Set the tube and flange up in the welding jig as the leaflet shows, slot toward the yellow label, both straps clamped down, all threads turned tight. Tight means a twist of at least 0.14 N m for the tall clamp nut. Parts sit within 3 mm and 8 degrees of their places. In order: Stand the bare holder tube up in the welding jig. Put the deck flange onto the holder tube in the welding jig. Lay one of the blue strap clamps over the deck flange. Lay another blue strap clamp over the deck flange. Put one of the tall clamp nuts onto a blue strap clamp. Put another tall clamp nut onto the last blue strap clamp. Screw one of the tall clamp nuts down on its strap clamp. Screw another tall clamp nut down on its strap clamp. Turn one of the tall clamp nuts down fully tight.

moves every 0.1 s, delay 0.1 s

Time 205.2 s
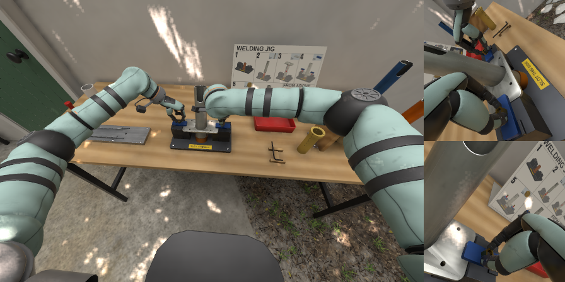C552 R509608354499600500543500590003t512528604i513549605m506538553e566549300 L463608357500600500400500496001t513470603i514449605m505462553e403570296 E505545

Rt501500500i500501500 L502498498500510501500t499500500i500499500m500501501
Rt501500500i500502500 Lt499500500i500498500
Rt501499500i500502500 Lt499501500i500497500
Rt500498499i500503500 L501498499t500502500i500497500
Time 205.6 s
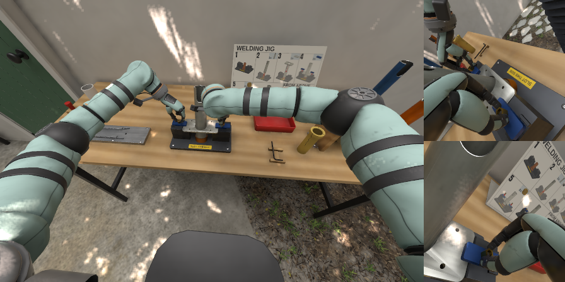C552 R509607354500600500545500589005t512527605i513551605m506538553e564548300 L463608357500600500402500522004t513472604i513448605m505463554e409569300 E505545

Rt500494499i500506500m500500502 Lt500506500i500495501m500500501
Rt500493499 Lt500507500m500500504
R501498498t500495500i499505500m500498506 Lm500500505
Rm500499506 Li500498500m500500505
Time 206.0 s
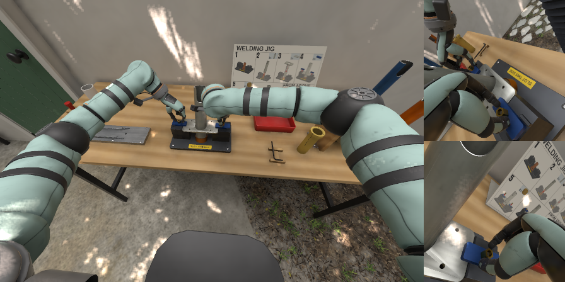C552 R509608354500600500545500590012t512522604i513556605m506538554e564548300 L463608357500600500402500522011t513477604i513444605m505463555e409569300 E505545

R501498498500496500500t501499501m500499506 L500498498500496500500m500500502
R501499499500477500500 L500498499500476500500i499499500m500500502
R501499499500456501500 L501499499500456500500m500500502
R501498498500447501500m500500502 L501498498501447500500
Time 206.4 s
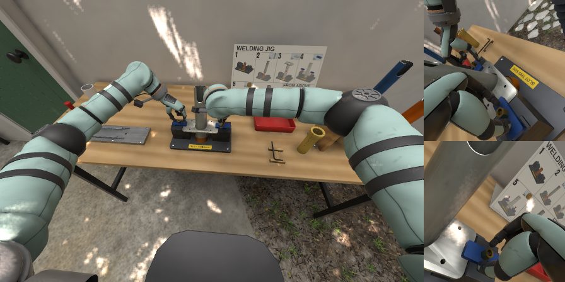C552 R509608354500600500531500595015t513520605i512559605m506536561e568549299 L463608357499600500400499506015t513480604i513442605m505464560e405569298 E505545

R501498498500445501500 L501497498501445499500m500500502
R501499499500445501500 L501498498501446499500
R502499499500445501500t500504500i500498501 L501499499501446499500t500498501i500504500e494497497
R502498500500445501500t500505500i500496501 L501498499501445499500t500499500i500503499
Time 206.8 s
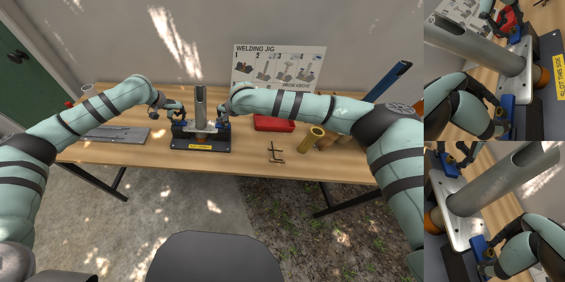C552 R508608354501600499451501587015t513520605i512559605m506536562e583554296 L462608358499600500427499431015t513480604i512441605m505464562e393567291 E505545

R501498501500445501500t500502499i501499500 L501498499501445499500t500494499i501508498m500500499
R500498500500445502500t500507498i501494498m500501499 L501498500501445500500t500497500i500502500m500500501
R500498499499449502500t500501500i500498500m499501500 L500498500501449501500t500496499i500504499m500499500
R499498498500468502500 L500497499501468501500t501492498i501508498m500500498
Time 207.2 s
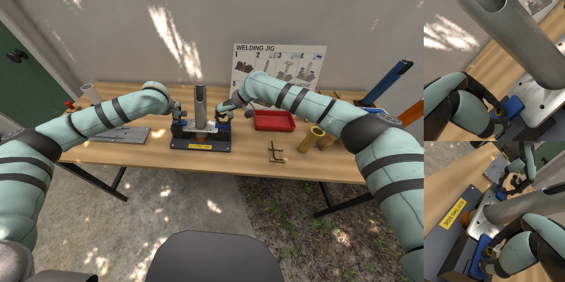C552 R509607354501600500402501522009t513524604i513556605m506536562e579561296 L463608357501600499502499400008t513476604i513447604m506464562e399567295 E505545

R499498498500489501500 L500497499501489501500t501487496i502513496
Lt500502501i500496501m500500501
Rt500503500i500496500 Lt500500501i500499501m500500502
Rt500503499i500496499 L501498498t500495499i501505499m500500499
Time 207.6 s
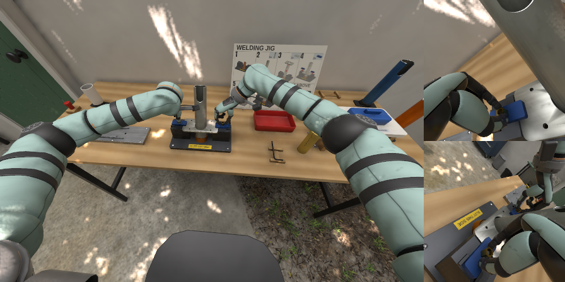C552 R508607353499600500400499494009t513524605i513555606m505537562e572562297 L462607357500600501530501405004t513473604i513449604m506464561e404567298 E505545

Rt500508498i501491497m500500499 Lt501487496i502513496
Rt500501500i500497500m500499500 Lm500500497
Rt500505499i501493499m500500499 Li502512496m500500497
R501498498t501510497i502488496m500500497 Lt501489496
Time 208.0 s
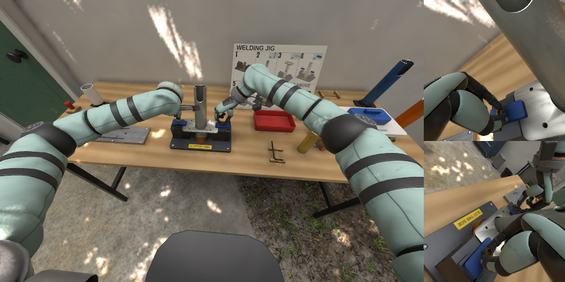C552 R508607354500600499400500494003t513528604i513550605m505537562e572562297 L463607357500600500530501405002t513471603i514450604m506464560e404567298 E505545

R501498498500504500500t501514495i502486494 L501498499500504500500m500500497
R501499499500523499500t501510497i502490496 L501499499500523500500
R502499499500544499500t501508498i501492497m500500497 L501499498500543500500m500500497
R502498498501553500500t501510497i502490497 L501499498500552500500
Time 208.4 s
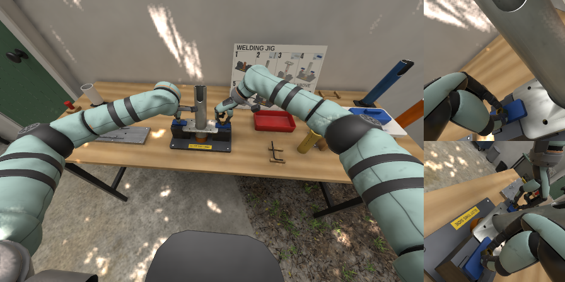C552 R508607354501600499400501509002t513528604i513549605m505537559e576562296 L463607357500600500515500401002t513471603i514450605m506463556e401567296 E505545

R501498498501554501500i502489496 L501499498500555500500
R501498498501553501500m500500498 L500499499500554500500t502490497m500499498
R501498498500552501500t501508497i501490496m500500498 L500499499500552500500
R500498498501553500500t502507498i501491497m500500498e478486508 L500498499500552500500
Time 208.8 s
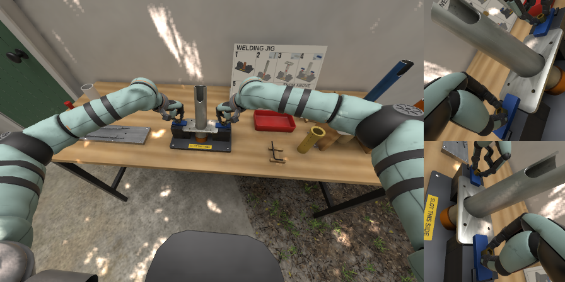C552 R509607354501600499438501578002t512529604i514550605m505537557e584553295 L463607357499600500439499421001t512470603i514450605m506463554e393566291 E505545

R500498499501554500500m500500498 L501498499499554500500
R500498499501555500500t502509497i502489496m500500498 L501498499499555500500
R501498498501553499500t501508498i501491497e454489509 L501498498500552499500t501491497i501510496
R500497498501534498500t500503499i500497499m501500500 L501498498501534499500t500497499i500504499
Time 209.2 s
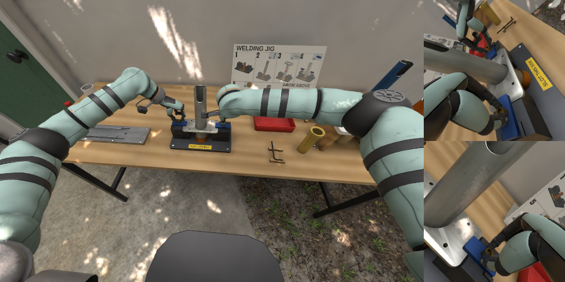C552 R509608354499600499515501599003t513528604i514549605m505537554e572548299 L463608358499600500400499490002t513471603i514450605m506462553e401568296 E505545

Rt500500499i500501500m500500501 Lt500500499i500499500
R500498498500502500500t500499500i500502500 L501498498500502502500t500501500i500498500
R501498498500501500500t501499500i500502500 Lt500501500i500498500
Rt501498500i500502500 Lt500502500i500498500
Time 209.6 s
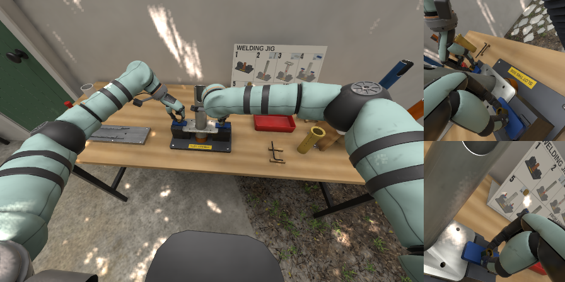C552 R508607353500600500543500590005t512527604i513551605m505537555e564545300 L463607357500600501402500521004t513472603i514448605m506462553e408567300 E505545

Rt501495500i500506500m500500501 L501498499500500500500t500505500i500495500m500500501
Rt500494500i499507500m500500502 Lt500506500i500495500m500501505
Lt500505501m500502506
Rm500498504 Lt500503501i500497501m500501506
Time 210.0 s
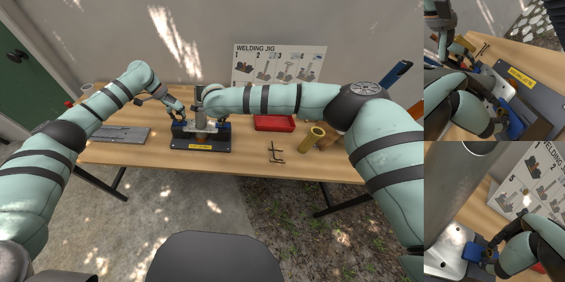C552 R509607353500600500544500590011t513523604i513556605m505537556e564545300 L463607357500600500402500521010t513476604i514444605m506463554e408567300 E505545

R501498499500497500500m500499504 L500499498500497500500t500502501i499498501m500500505
R501499499500479500500 L500499498500479500500i499499500
R501499499500458500500m500500502 L500498499500458501500
R501498498500448501500m500500502 L501498498501448500500
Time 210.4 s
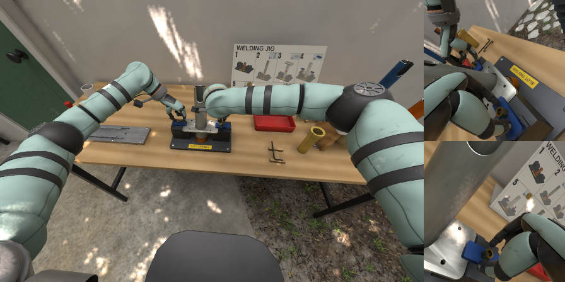C552 R509608353500600499531501595015t512521604i512559605m505536560e568546299 L463608357500600500400500507015t513480605i513441606m506464561e405568298 E505545

R502498498500445501500 L502498498501445499500
R502499499500445501500 L501498498501446499500m499500501e484494490
R502499499500447501500i500498500m500501501 L501499499501448499500t500497500i500501500
R501498500500448501500 L501499499501448499500t500498500
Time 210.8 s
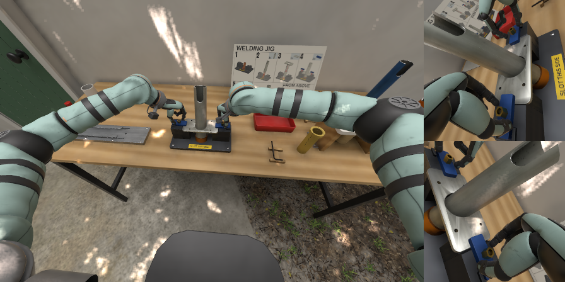C552 R508608353501600499453501588015t512520604i512560605m505536561e582551296 L462608357499600500426499433015t513480605i513441605m506464562e393565291 E505545

R501498501500448501500t500499501i500499500 L501498499501447499500i500499500
R500499500499447502500t500501501i500497500 L501498499501446500500t500499500i500502500
R500498499499446502500t501505500i501494499 L501497500501447501500t500494498i500505499m500500499
R500498498500461502500t500503500i500497500 L501497500501462501500t501488497i502511498m500500497
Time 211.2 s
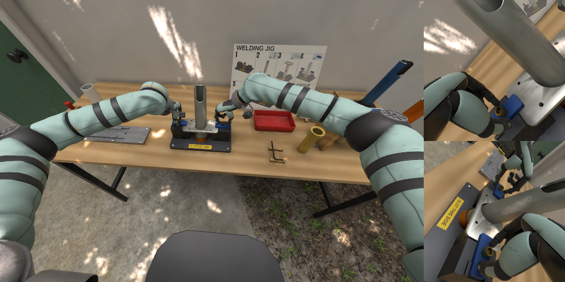C552 R509608354501600499404501528015t512520605i513558605m505536562e580559296 L463608357500600499498499400013t513478605i513441605m505464562e397565295 E505545

R499499497500484501500t500505499i500496499 L500497499501484501500t500499500i500501500m500499500
Rt500499500i500501500 Lt500501500i500500501
Rt500502500i500498500 Lt500496499i500503499m501500500
R501498499t500499500i500502500 L501498499t501488496i501512496m500500497
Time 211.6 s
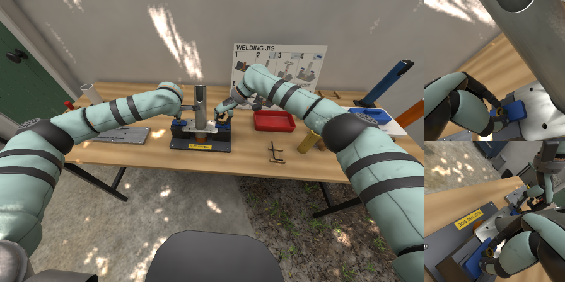C552 R508608353499600499400499493008t513524604i513554605m505537562e572561297 L462607357500600501531500405007t513474604i513446605m505463561e403564298 E505545

Rt500504500i500497500 Lt499503501i499498500m500501500
Rt500502500i500499500 Lt500502501i500499501m500500502
Rt501507498i501494498m500500499 Lt501496499i501504499m500500501
Rt500502500i500499500m500500501 Lt501488497i502512497m500500497
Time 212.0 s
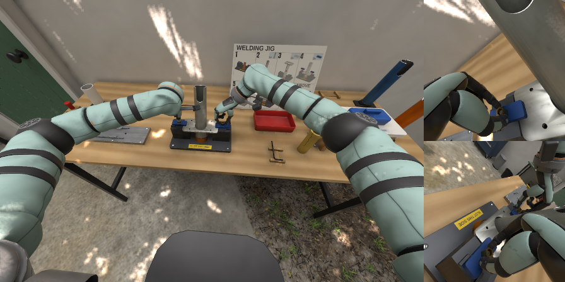C552 R509608354500600499400500493006t513526604i513553605m505537562e572561297 L463607357500600500531501405005t513473604i513447605m505464561e404564299 E505545

Rt500502500i500499500m500500501 Lt501487496i502512496m500500497
Rt500506499i500494499m500500499 Lm500500497
Rt501512496i502488496m500500497 Li502512496m500500497
R501498499500516500500t501513496i502488496 L500499499500516500500
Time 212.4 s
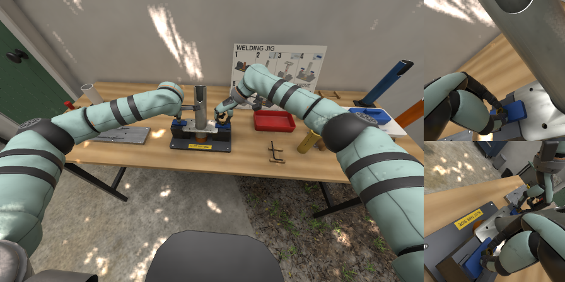C552 R509607354500600499400500493004t513528604i513551605m505537562e572561297 L463607357500600500531501405001t513471603i514450604m505464559e404564299 E505545

R501498499501539499500t501514495i502488495m500500497 L500499498500539500500m500500497
R501498498501551499500m500500497 L501499498500551500500
R501498498501553500500i502488496e520472497 L500499498500553500500
R500498498500552501500m500500497 L500499499500553500500m500499498
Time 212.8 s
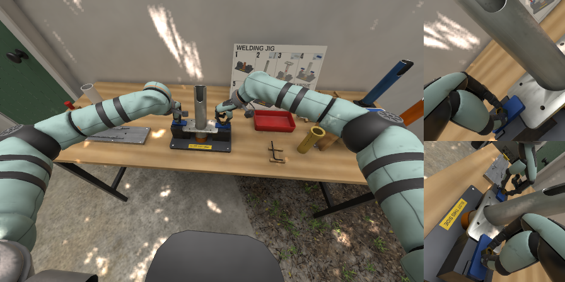C552 R509608354502600499413502550001t513530604i513550604m505537558e584554295 L463608357499600500474500404001t512470603i515450605m505464555e394565292 E505545

R500498499500551501500t502512496 L500499499500552500500
R500498499501552501500 L500498499500552499500
R500498499501554500500m500500498 L500499499500554499500
R500498499501555499500 L500499499500555499500
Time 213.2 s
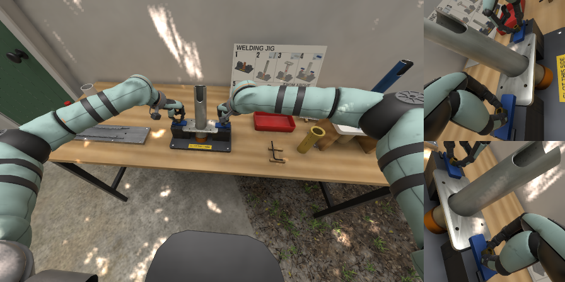C552 R509608354500600499465501594001t512530604i514550605m505537556e581547296 L463607357499600500418499443002t512470603i515450605m505463553e393565292 E505545

R500498499501554499500e454489509 L501498499499555500500
R500498499501542499500t501507498i500494498 L501498499500542500500t501494498i500506498
R500497499501520499500t500501500i500501500m500500501 L501498499500520500500t501500500i500501500
R501497499500505499500t501500500 Lt500501500i500499500
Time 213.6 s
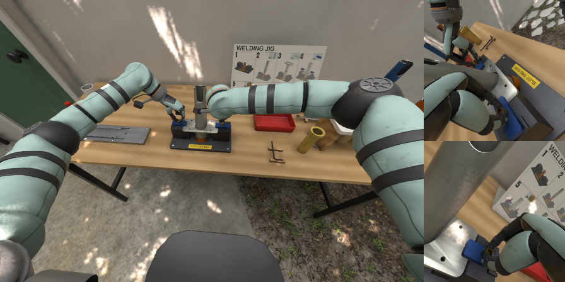C552 R509608354499600500542500591002t512528604i514550605m505537554e564543300 L463608357500600501402500518002t513471603i514450605m505463553e407566300 E505545

R501498499t501499500i501502500 Lt500502500i501499500
Rt501499499i500502500 L501498499500500500500i500498500
Rt501498499i500503500 Lt499502500i500497500
Rt501493500i499505501m500500503 L501499498t500506500i499494500m500501503
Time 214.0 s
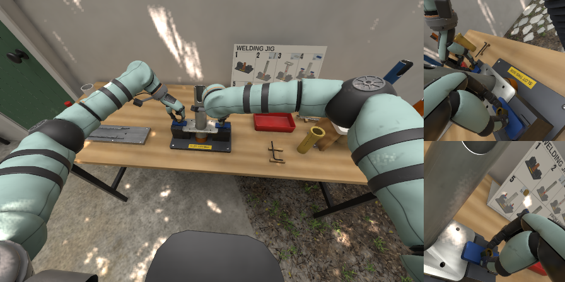C552 R509608354500600500543500590005t512526604i514552605m505537555e564543300 L463607358500600500402500520005t513473604i515448605m505463553e407566300 E505545

Rt501492500i499505500m500500505 Lt500506501i499495500m500501506
Rt500495500i499504500m500500505 Lt500505501m500501506
R501498498t500498500m500500504 Li499498500m500500505
Ri499502500 L501498499t500502500m500500504
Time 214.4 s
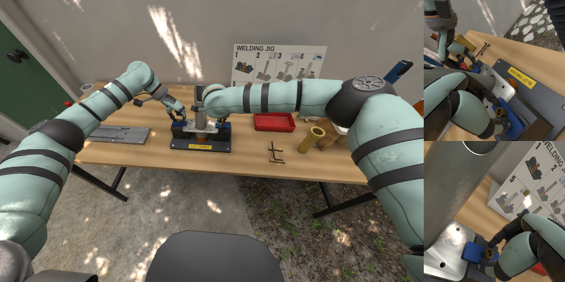C552 R509608354500600500543500590015t513520604i513557605m505537559e564543300 L463608357500600500402500520013t512478604i514442605m505464558e407566300 E505545

Rm500500502
hold
hold
hold
R501499499500479500500 L501498498500480501500
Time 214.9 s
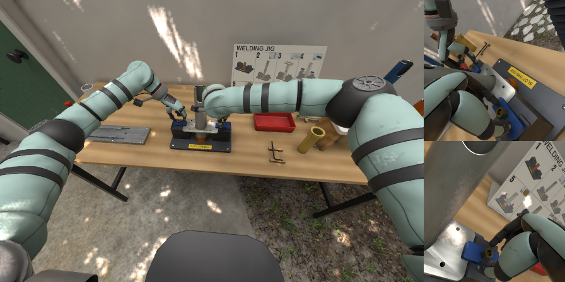C552 R509608354500600500543500590016t513519604i513559605m505536562e564543300 L463608357500600500402500520015t512480604i513441605m505464562e408566300 E505545

R501499499500457500500 L500498499500460501500
R501499498500450500500 L500498498501454500500
R502499498500449501500 L501498498501454499500
R502499498500448501500 L501499498501454499500
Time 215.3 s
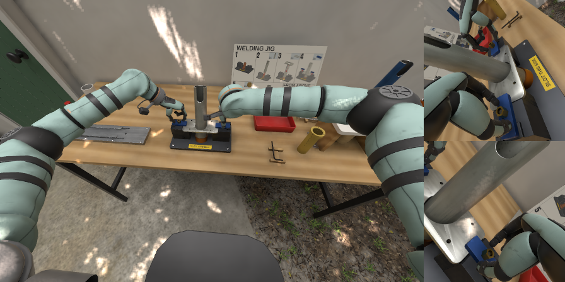C552 R508608354501600499474501597016t513519604i513559605m505536562e579548297 L462608358499600500410499456015t512480604i513441605m505464562e395565293 E505545

R501499499500448501500 L501498499501454499500
R501498500500449501500 L501498499501454499500e498497500
R501498501500449501500t500502500i500498500 L501498499500454499500t500497500i499502500
R501499500500449501500t500504500i500496500 L501498499500454499500t500495500i499504500
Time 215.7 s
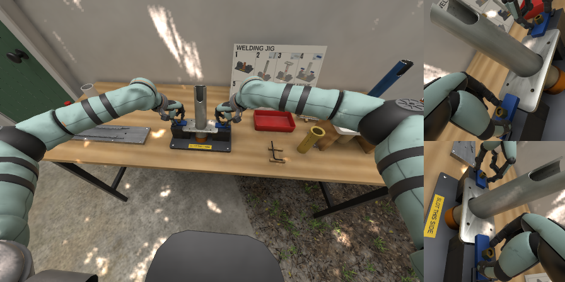C552 R508607354502600500414502550015t513520604i513559605m505536562e583554295 L463607357500600500460500408015t512480604i513441605m505464562e393562292 E505545

R501498499499449502500i500496500 L500498499501453500500i500504500
R500499499499449501500t500501500i500499500 L500499499501453501500t501496499i501504499
R500499499500453501500t500505499i501494499m500500499 L501498499500457501500t500499500i500502500
R500499498500470500500t500499500i500501500m499500500 L501498498500474501500t501497499i501504499
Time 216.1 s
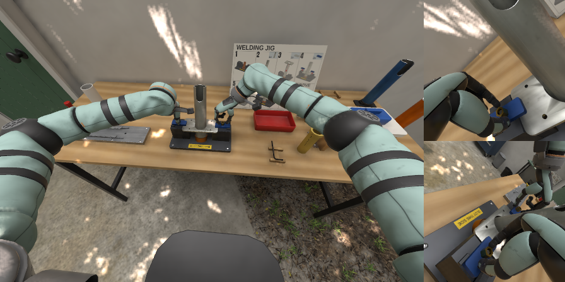C552 R509607354500600499401500485011t513523604i513556605m505536562e572560297 L462607357500600500520500402008t513475604i513445605m505464562e399562296 E505545

Rt500504499i500495499m500500499 L500498498500491501500t501492498i501509498m500500498
Rt500499501i500501501m500500501 Lt500501500i500499500m500499500
R501497497t500501500i500498500m501500500 Lt500499500i500501500
Rt500506499i501494498m500500498 Lt500494499i501506499m500500498
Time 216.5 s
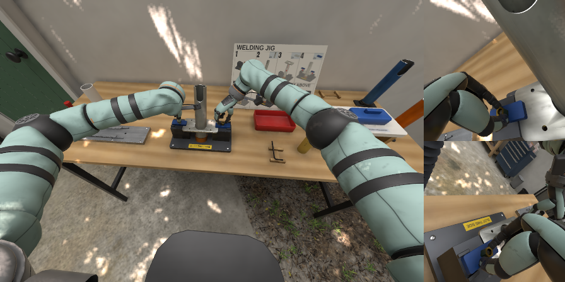C553 R508607354500600499405500468008t513525604i513553605m505536562e562560299 L463607357500600501535501406005t513473603i513448604m505463561e404562299 E505545

Rt500503500i500496500m500500501 Lt501488496i502512496
Ri500500501m499500501
Rt500498500i500501500 Lt501489497i502512496m500500497
R501499498t501504499i501495498m500500499 Lt501489497i501511496
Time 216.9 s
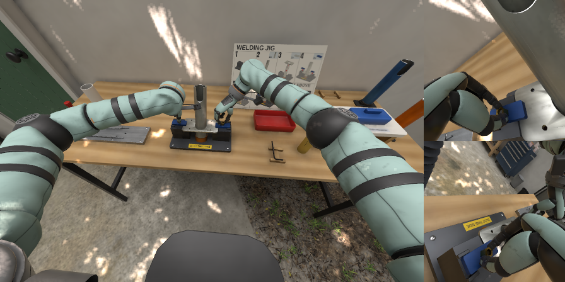C553 R508607354500600499405500469004t513527604i513552606m505536562e562559299 L463607357500600500535501406001t513471603i514450604m506464559e404562299 E505545

Rt501513497i502487496m500500497 Lm500500497
Rt501514496i502486495 Lm500500497
R501498498500503500500m500500497 L501499499500503500500
R501498498501521500500t501513496i502487495m500500497 L501499499500519500500
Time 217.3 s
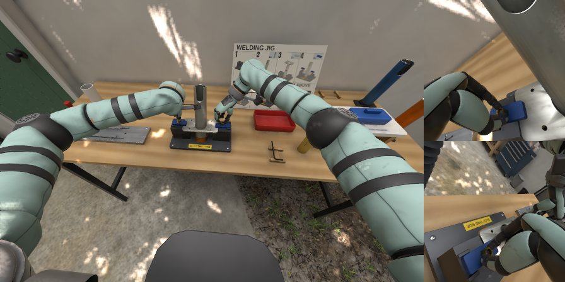C553 R508607354500600499405500469001t513529604i514550605m505536560e562560299 L463607357500600500534500406001t513471604i513450604m506463556e404562299 E505545

R501499498501541500500e548499492 L501499498500537500500m500500498
R501499498500550500500m500500497 L501498498500545500500
R501498498500551501500 L500499499500546500500
R501498498501550501500 L500499499500545500500
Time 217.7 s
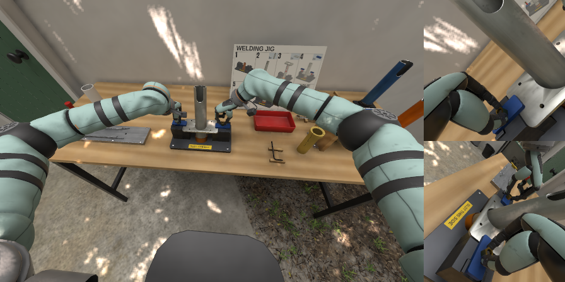C552 R509608354501600499408501538001t512529604i514549605m505537556e581556296 L463608357499600500472499404001t513470603i513450604m506463553e395563293 E505545

R501499498501550501500t503513495m500500498 L500498499500545499500i502512496m500499499
R501499498500550501500 L500499499500545499500
R500498498500550501500 L500499499500546499500
R500498499501551500500t503512496m500501498 L501498499500546500500
